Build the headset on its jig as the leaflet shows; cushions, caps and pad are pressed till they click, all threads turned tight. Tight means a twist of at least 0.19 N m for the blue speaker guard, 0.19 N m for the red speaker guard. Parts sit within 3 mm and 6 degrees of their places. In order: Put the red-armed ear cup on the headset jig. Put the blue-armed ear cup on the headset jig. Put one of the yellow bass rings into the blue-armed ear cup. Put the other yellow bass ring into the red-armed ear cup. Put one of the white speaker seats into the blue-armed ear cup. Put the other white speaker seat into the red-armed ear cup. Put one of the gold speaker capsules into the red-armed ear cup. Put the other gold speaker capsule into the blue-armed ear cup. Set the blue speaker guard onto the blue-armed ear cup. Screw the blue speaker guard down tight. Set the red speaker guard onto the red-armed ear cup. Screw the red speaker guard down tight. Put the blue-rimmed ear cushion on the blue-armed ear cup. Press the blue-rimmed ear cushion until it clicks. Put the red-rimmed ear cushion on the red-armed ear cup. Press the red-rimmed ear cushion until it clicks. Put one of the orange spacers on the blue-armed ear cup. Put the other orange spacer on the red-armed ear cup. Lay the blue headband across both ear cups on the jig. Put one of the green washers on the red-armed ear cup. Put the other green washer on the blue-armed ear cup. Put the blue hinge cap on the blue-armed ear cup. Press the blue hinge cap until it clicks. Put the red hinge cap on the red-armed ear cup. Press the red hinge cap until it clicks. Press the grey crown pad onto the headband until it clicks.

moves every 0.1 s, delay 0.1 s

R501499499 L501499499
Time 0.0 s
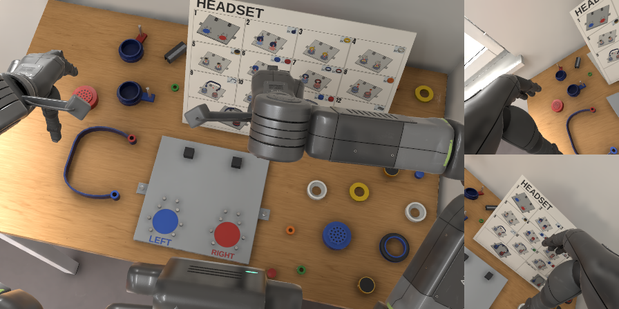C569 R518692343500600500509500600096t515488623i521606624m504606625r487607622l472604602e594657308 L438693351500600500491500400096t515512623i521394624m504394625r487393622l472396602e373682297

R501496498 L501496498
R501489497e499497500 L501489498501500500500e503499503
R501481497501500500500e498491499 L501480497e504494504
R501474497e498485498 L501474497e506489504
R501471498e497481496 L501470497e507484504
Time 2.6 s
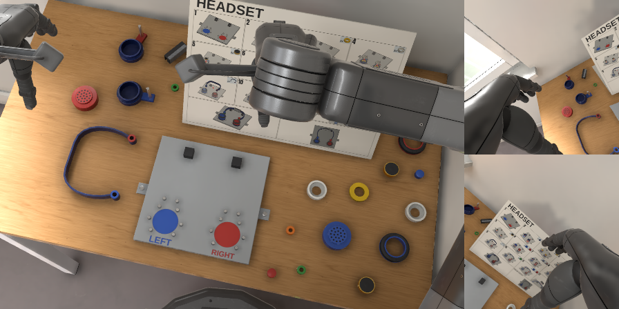C569 R518662344500600500509500600096t515488623i521606624m504606625r487607622l472604602e592633303 L438663351500600499491499400096t515512623i522395624m505394625r487422620l473410608e379662299

Lr502524453l504538454
Ll502512463
Ll500499483
Lr500500498
L501499499r500500499
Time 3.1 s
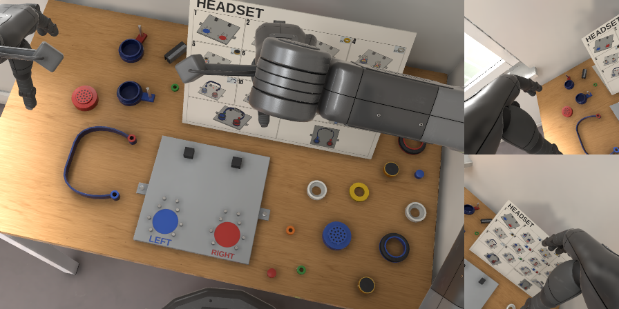C569 R518662344500600500509500600096t515488623i521606624m504606625r487607622l472604602e592633303 L438663351500600499491500400096t515512623i523394624m506394625r490460567l478461561e379662299

L503501500501501501500
L505505502501503501500l501500499e503507503
L508509504501504501500e505512505
L511514507501506500500e507516506
L513518508501507500500e509522507
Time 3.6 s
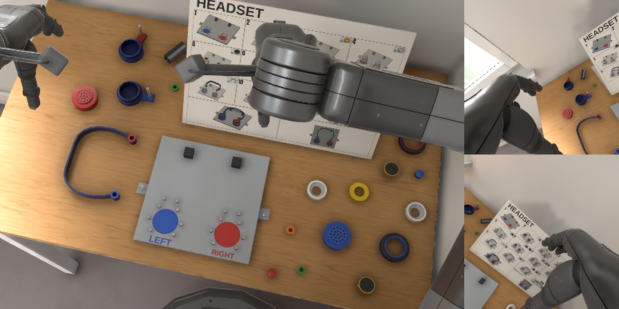C569 R518662344500600500509500600096t515488623i521606624m504606625r487607622l472604602e592632303 L439666352499600501487500401096t515512623i523394624m506394625r490460567l479461560e381667301

L515523509501508500500e512527508
L516527510501509500500e514532507
L516531510501509500500e514536504
L515534509502509500500e515540501
L515538508502509499500e516544497
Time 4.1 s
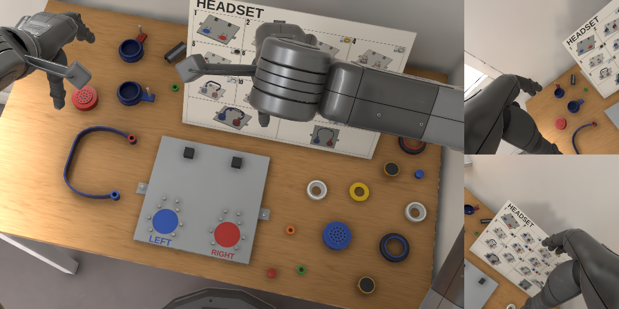C569 R518662344500600500509500600096t515488623i521606624m504606625r487607622l472604602e592633303 L447680358500600502472502404096t515512623i523394624m506394625r490460567l479461560e388683304

L513541506502508498500e517547492
L510543504501506498500e518548487
L507545502501505499500e519548482
L503546500501503499500e519546477
L500547497e518545473
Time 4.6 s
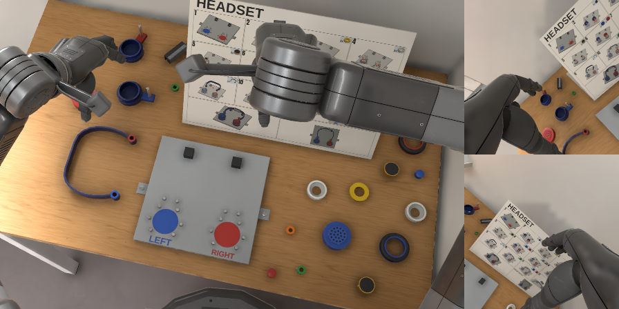C569 R518662344500600500509500600096t515488623i521606624m504606625r487607622l472604602e592632303 L452704361503600504461505408096t515512623i523394624m506394625r490460567l479461560e397707296

L497547494500500500500e517541470
L494545492499500500500e516536468
L491542490499499501500e515531468
L490539489499498502500e514527469
L490535488498498502500e512522471
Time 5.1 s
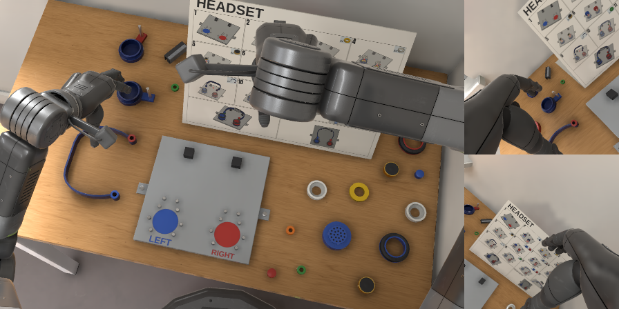C569 R518662344500600500509500600096t515488623i521606624m504606625r487607622l472604602e592633303 L449726358503600503462504408096t515512623i523394624m506394625r490460567l479461560e405725280

L490529488498498502500e510517475
L492523489e508512479
L494517491499499502500e505509484
L496509495e503504492
hold
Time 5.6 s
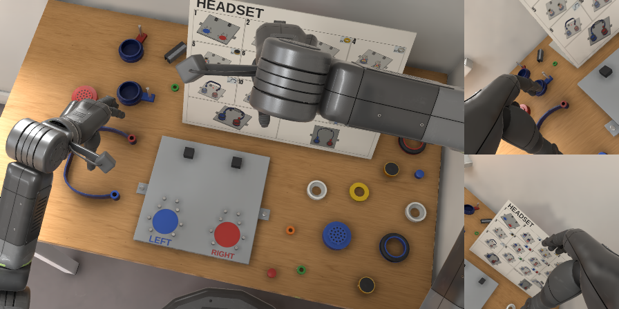C569 R518662343500600500509500600096t515488623i521606624m504606625r487607622l472604602e592633303 L444739353500600500464500407096t515512623i523394624m506394625r490460567l479461560e408731270

R501499499
hold
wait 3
L501498498
hold
hold
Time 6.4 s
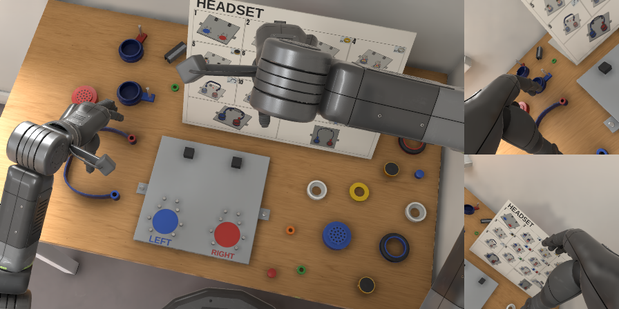C569 R518662343500600500509500600096t515488623i521606624m504606625r487607622l472604602e592633303 L444739352500600500464500407096t515512623i523394624m506394625r490460567l479461560e408731270

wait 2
Ri501500500r500494501l500499500
Ri502500500m501500500r500467498l502482507
Rm502500500r502438474l505451500
Ri502500500m502500500r502444453l507437475
Rr503469452l505456455
Rl503483458
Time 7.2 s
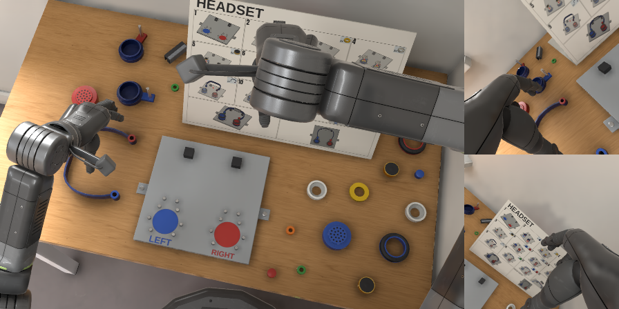C569 R518662343500600500509500600096t515488623i523605624m506606625r490542587l477545593e592633303 L444739352500600500464500407096t515512623i523394624m506394625r490460567l479461560e408731270

Rl500499479
Rl501500496
R500500499499500501500r500500498l501500498
R499502498498500502500
R496505497497499503500r500500498l500501498
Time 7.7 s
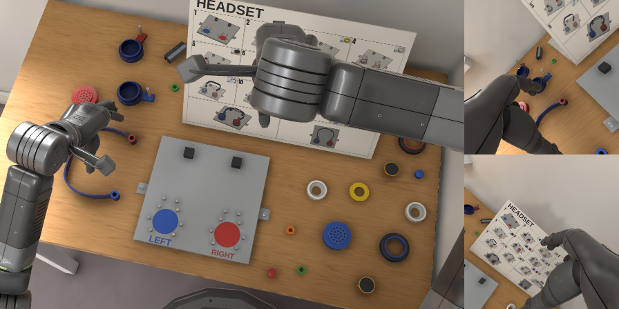C569 R518662343499600500509501600096t515488623i524605624m506606625r490540570l479538561e592633303 L444739352500600500464500407096t515512623i523394624m506394625r490460567l479461560e408731270

R492510494495498506500r500500498
R487515491492497509500
R483519487489496513500r500500498e505517503
R480521484486496516500e506520503
R476523480483497519500e507524503
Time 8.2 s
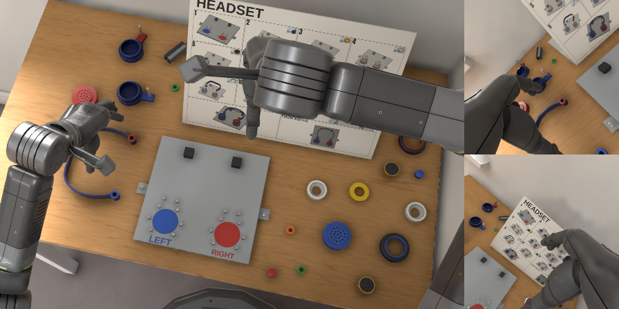C569 R509671338482597483502517598096t515488623i524605624m506606625r490540567l479539560e593640305 L444739352500600500464500407096t515512623i523394624m506394625r490460567l479461560e408731270

R473522476480497522500e507527503
R471519472477498524500e507531502
R469514469474500527500e509533500
R470507468471503529500e510538498
R471500468467505532500e509542496
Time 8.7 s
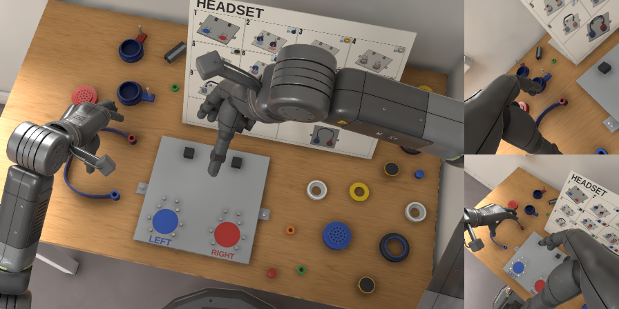C569 R493678323445565448484553583096t515488623i524605624m506606625r490540567l479539560e597656306 L444739352500600500464500407096t515512623i523394624m506394625r490460567l479461560e408732270

R473492472464507533500e510543493
R477484479460510534500e510544490
R501498498500500501500
hold
hold
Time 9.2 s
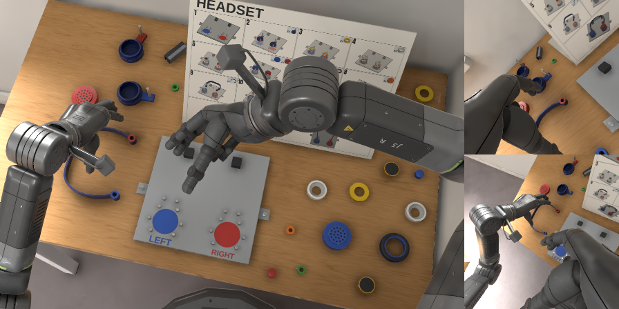C569 R488677318434545440477564574096t515488623i524605624m506606625r490540567l479539560e598663305 L444739352500600500464500407096t515512623i523394624m506394625r490460567l479461560e408732270

R501499500
hold
B500501499
B500510495
B501525489
B502537483
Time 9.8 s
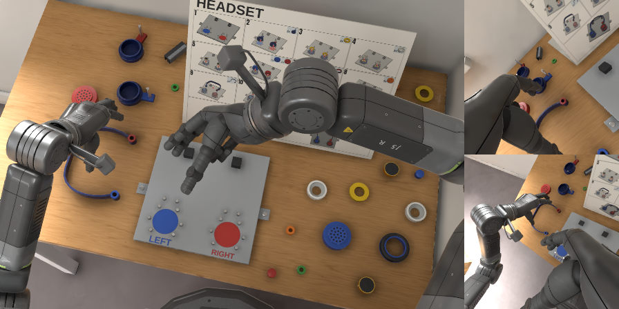C569 R485677319432545442478563574096t515488623i524605624m506606625r490540567l479539560e594663304 L442738354499600500462500408096t515512623i523394624m506394625r490460567l479461560e404732272

B502540481
B501534484
B501521491
B500509494
B497509486
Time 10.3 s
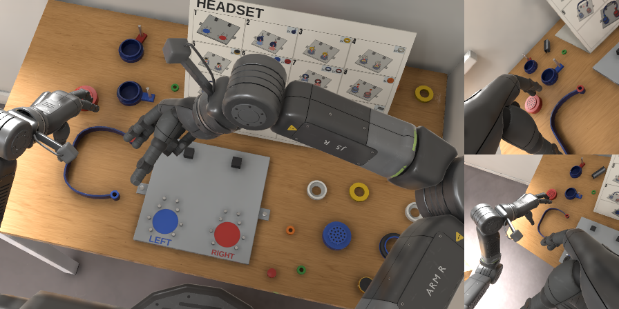C569 R472677321431546444482564575096t515488623i524605624m506606625r490540567l479539560e583663301 L431739359500600500458500409096t515512623i523394624m506394625r490460567l479461560e391732279

B494518471
B492530456
B491540445
B490548436
B489552430
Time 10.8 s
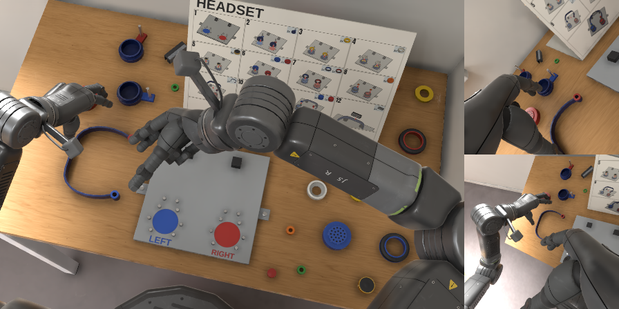C569 R469677319421545459497563577096t515488623i524605624m506606625r490540567l479539560e574662282 L436739364500600500441500419096t515512623i523394624m506394625r490460567l479461560e381731292

R503500500 B489552428
B489549431
B490546436
B491540444
B493531456
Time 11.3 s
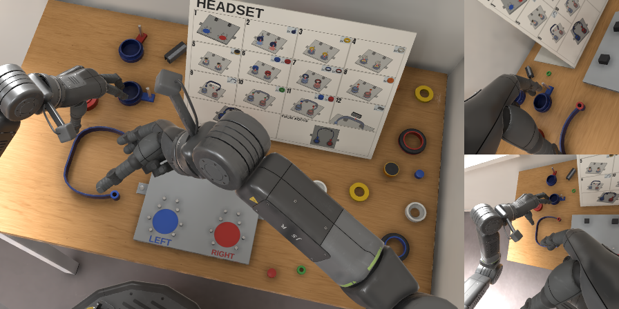C569 R463677319413545479515564576096t515488623i524605624m506606625r490540567l479539560e555663256 L441739371500600500423500436096t515512623i523394624m506394625r490460567l479461560e371732314

B495521470
B498510485
hold
hold
hold
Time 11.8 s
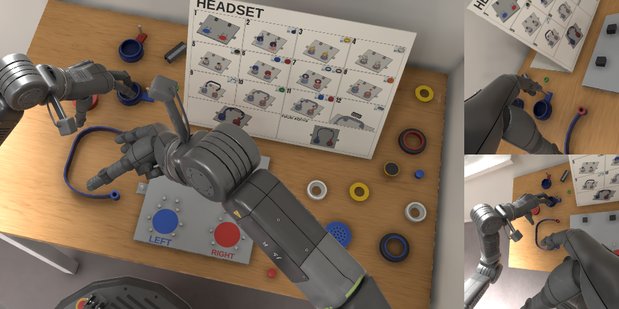C569 R463677319412545483518564575096t515488623i524605624m506606625r490540567l479539560e551663250 L444739371500600500421500439096t515512623i523394624m506394625r490460567l479461560e370732320

hold
hold
hold
hold
hold
